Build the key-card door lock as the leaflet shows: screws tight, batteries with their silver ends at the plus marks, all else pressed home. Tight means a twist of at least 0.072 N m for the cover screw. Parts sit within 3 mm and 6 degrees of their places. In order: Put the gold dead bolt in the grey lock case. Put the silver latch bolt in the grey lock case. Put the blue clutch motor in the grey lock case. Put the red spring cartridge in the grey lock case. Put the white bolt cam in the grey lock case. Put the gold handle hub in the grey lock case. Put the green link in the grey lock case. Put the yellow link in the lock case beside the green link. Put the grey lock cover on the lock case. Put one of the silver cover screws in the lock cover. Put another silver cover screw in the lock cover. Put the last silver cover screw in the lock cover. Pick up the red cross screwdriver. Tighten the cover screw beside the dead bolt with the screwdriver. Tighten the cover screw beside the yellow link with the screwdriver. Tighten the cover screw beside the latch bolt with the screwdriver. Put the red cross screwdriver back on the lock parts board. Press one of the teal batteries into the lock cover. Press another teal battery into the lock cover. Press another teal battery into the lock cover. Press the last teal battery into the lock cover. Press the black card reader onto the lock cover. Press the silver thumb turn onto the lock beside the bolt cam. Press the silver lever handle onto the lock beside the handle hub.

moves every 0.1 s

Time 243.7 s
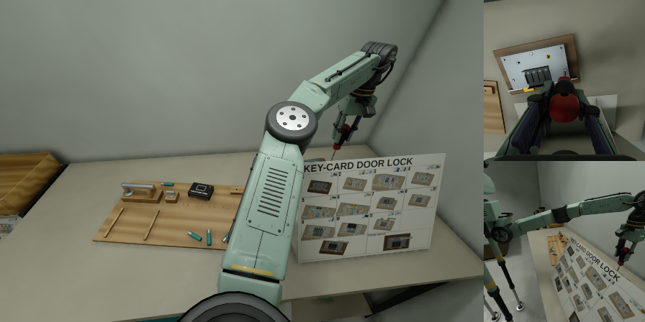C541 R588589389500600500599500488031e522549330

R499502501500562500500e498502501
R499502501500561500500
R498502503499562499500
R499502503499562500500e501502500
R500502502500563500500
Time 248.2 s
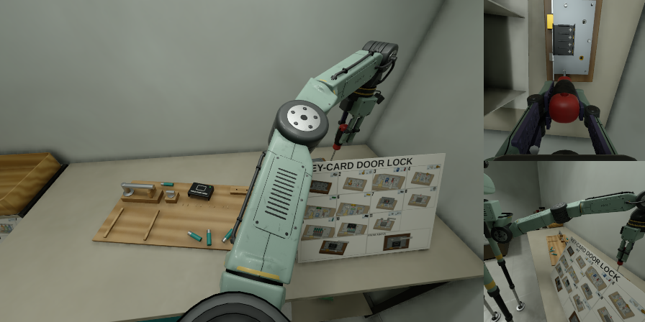C541 R589589390500600500480500598031e526547329

R500503499500547500500
R500502498500560500500e495502502
R498502499500562499500
R499502498500563500500e494501502
R498502501499562500500
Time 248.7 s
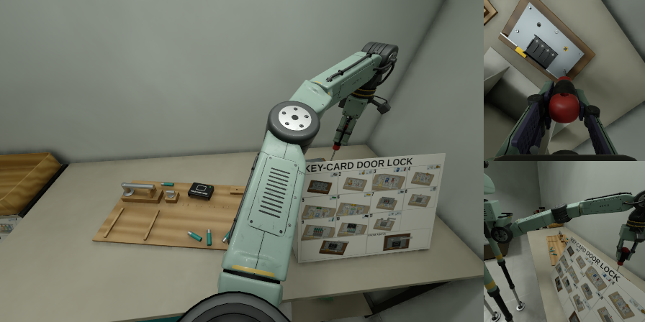C541 R588590389500600500571500571031e523548330

R498502500500563500500e497501502
R498502500500561500500
R498502500500562500500
R498502501500563500500e498502502
R498502501500562500500
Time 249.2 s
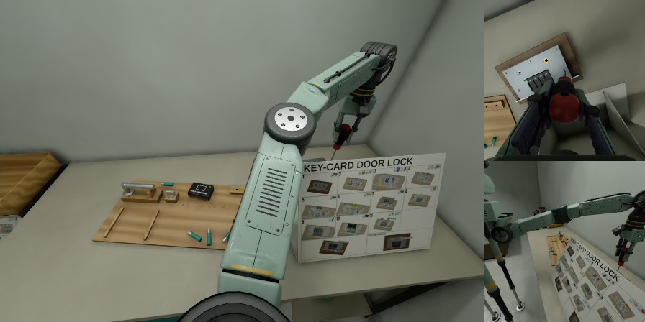C541 R587589389500600500594500467031e522549331

R499502501500563500500
R499502502500562500500e501502502
R499502502500563500500
R499502502500561500500
R500502502500562500500e503502500
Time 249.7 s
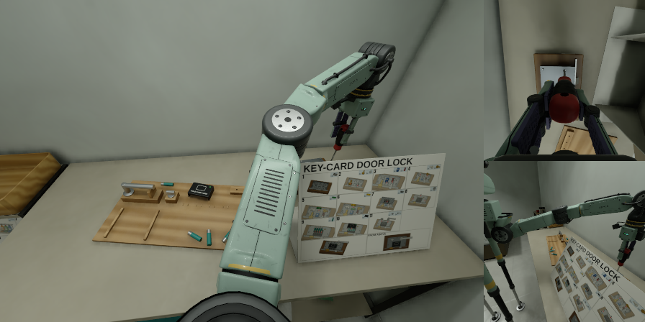C541 R587590390500600501509501400031e521551331

R501502504499561500500
R501502502500563500500
R501502502500563500500e502501500
R502502501500562500500
R502501501500561500500
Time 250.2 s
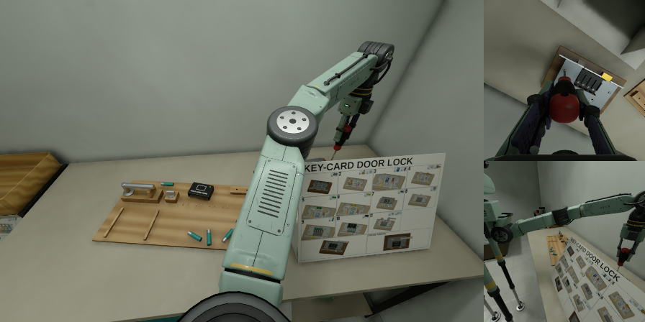C541 R587590391500600500415500448031e524551331

R502501501500558500500
R501501500500536500500e501499500
R500501500500514500500
hold
R500501501
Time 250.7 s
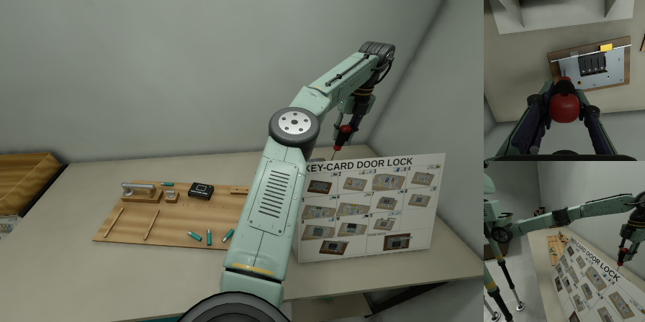C541 R588590391500600500400500501031e525551330

hold
hold
R500498500
R500496501500496500500
R499496500500475500500
